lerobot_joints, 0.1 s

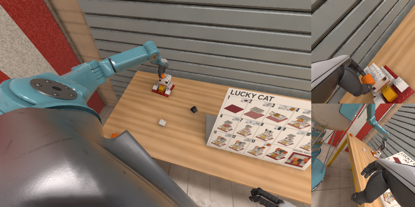R joints 3 57 -13 119 91 -63 -59, 343 -230 80, 3 17 -98, 17 97 17, 60, tips 15 10 125, 21 84 126, 4 85 125. L joints 46 56 -37 86 43 -63 37, 580 450 122, 1 0 -100, -96 -29 0, 16, tips 16 -25 124, 15 -67 125, 7 -45 62. Torso joints 296. Base. Head 45 52. Camera 125 53 584, 43 43 -79, 71 -71 0
{"right_j1.pos": 3.3, "right_j2.pos": 57.0, "right_j3.pos": -13.3, "right_j4.pos": 118.7, "right_j5.pos": 91.3, "right_j6.pos": -62.5, "right_j7.pos": -58.5, "right_grip.pos": 62, "right_thumb_x.pos": 15.1, "right_thumb_y.pos": 9.5, "right_thumb_z.pos": 124.6, "right_index_x.pos": 21.2, "right_index_y.pos": 83.7, "right_index_z.pos": 125.6, "right_middle_x.pos": 4.1, "right_middle_y.pos": 84.7, "right_middle_z.pos": 125.4, "left_j1.pos": 46.4, "left_j2.pos": 56.5, "left_j3.pos": -36.9, "left_j4.pos": 85.5, "left_j5.pos": 42.6, "left_j6.pos": -63.3, "left_j7.pos": 36.8, "left_grip.pos": 16, "left_thumb_x.pos": 15.6, "left_thumb_y.pos": -25.0, "left_thumb_z.pos": 124.1, "left_index_x.pos": 15.5, "left_index_y.pos": -66.7, "left_index_z.pos": 125.4, "left_middle_x.pos": 6.6, "left_middle_y.pos": -44.8, "left_middle_z.pos": 62.3, "t1.pos": 296.4, "forward.pos": 0.0, "left.pos": 0.0, "turn_left.pos": 0.0, "pan.pos": 45.0, "tilt.pos": 52.1}

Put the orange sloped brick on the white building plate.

{"right_j1.pos": 3.3, "right_j2.pos": 57.0, "right_j3.pos": -13.3, "right_j4.pos": 118.7, "right_j5.pos": 91.3, "right_j6.pos": -62.5, "right_j7.pos": -58.5, "right_grip.pos": 62, "right_thumb_x.pos": 14.7, "right_thumb_y.pos": 9.4, "right_thumb_z.pos": 124.6, "right_index_x.pos": 21.1, "right_index_y.pos": 83.8, "right_index_z.pos": 125.7, "right_middle_x.pos": 4.1, "right_middle_y.pos": 84.8, "right_middle_z.pos": 125.4, "left_j1.pos": 46.6, "left_j2.pos": 56.2, "left_j3.pos": -37.0, "left_j4.pos": 85.6, "left_j5.pos": 42.4, "left_j6.pos": -63.6, "left_j7.pos": 37.0, "left_grip.pos": 0, "left_thumb_x.pos": 16.2, "left_thumb_y.pos": -34.1, "left_thumb_z.pos": 122.1, "left_index_x.pos": 16.5, "left_index_y.pos": -57.1, "left_index_z.pos": 123.3, "left_middle_x.pos": 6.6, "left_middle_y.pos": -44.8, "left_middle_z.pos": 62.2, "t1.pos": 296.4, "forward.pos": 0.3, "left.pos": -0.1, "turn_left.pos": 0.0, "pan.pos": 45.0, "tilt.pos": 52.1}
